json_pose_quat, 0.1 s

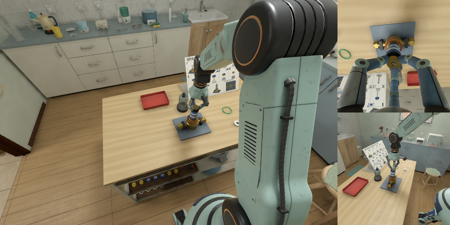R 480 -96 991, 1 0 -100, 57 82 0, 22, tips 0 -20 145, 17 9 145, -14 10 144. Base. Camera 44 188 1553, 60 -19 -77, -30 -96 0
{"arm": {"position": [0.480, -0.096, 0.991], "rotation": [0.004, 0.300, 0.954, -0.001], "gripper": 0.022, "thumb": [0.000, -0.020, 0.145], "index": [0.017, 0.009, 0.145], "middle": [-0.014, 0.010, 0.144]}, "base": [0.000, 0.000, 0.000]}

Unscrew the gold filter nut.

{"arm": {"position": [0.478, -0.096, 0.991], "rotation": [0.002, 0.047, 0.999, 0.000], "gripper": 0.007, "thumb": [0.000, -0.001, 0.135], "index": [-0.006, -0.010, 0.127], "middle": [0.005, -0.006, 0.131]}}
